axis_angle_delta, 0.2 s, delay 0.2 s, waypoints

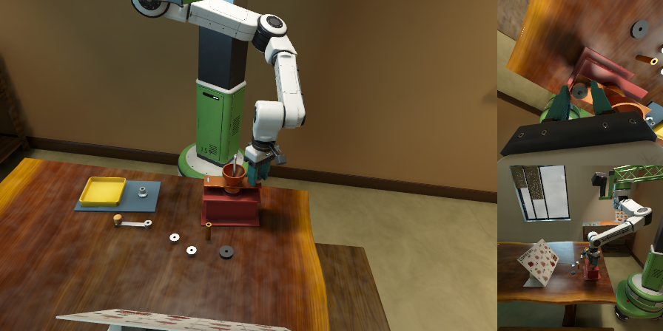R 404 459 154, 0 0 -100, 95 -31 0, 40. Base. Camera 1128 752 800, -72 -33 -61, -49 87 11

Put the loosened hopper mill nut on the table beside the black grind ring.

position: 0.0 0.0 -0.1; rotation: 0.00 0.00 -1.00 3.0; gripper: 2.1
base: 0.0 0.0 0.0
